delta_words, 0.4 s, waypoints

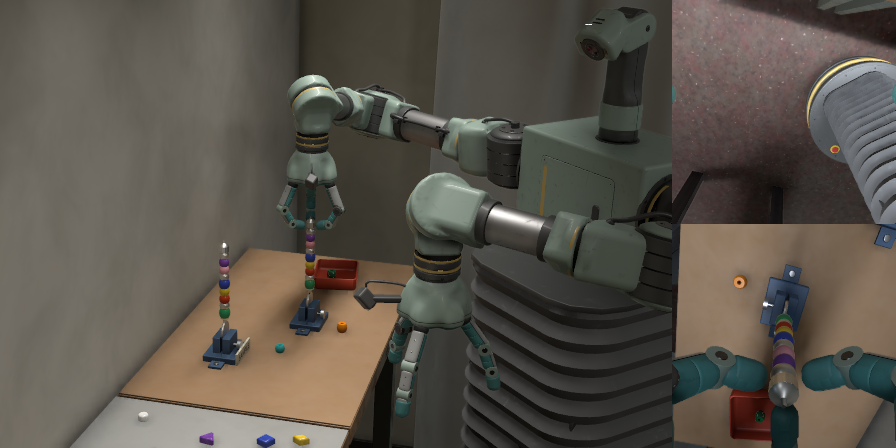R -31 648 1797, 0 100 0, -87 0 48, 25, tips 0 -20 133, 18 10 133, -17 11 132. L 139 642 1202, 0 100 0, -51 0 86, 142, tips 0 82 147, 71 -41 147, -71 -41 147. Base. Camera 844, 1 34 94, 100 -2 0

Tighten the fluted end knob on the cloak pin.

R right 1 ccw 33 close 1t500500500i500500500m500500500 L tipaway 0 B500500500
